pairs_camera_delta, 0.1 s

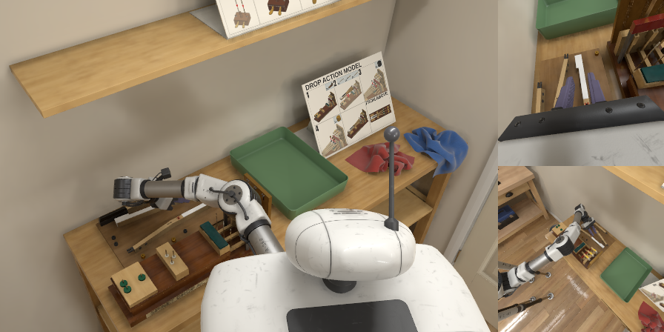R -208 95 1534, 63 13 76, 60 54 -59, 26. Base. Camera 2093, 1 -73 -68

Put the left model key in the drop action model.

position x=+0 y=+6 z=+5 rotation rx=+0.0 ry=+0.1 rz=+0.1 | base forward=+0 left=+0 turn_left=+0.0
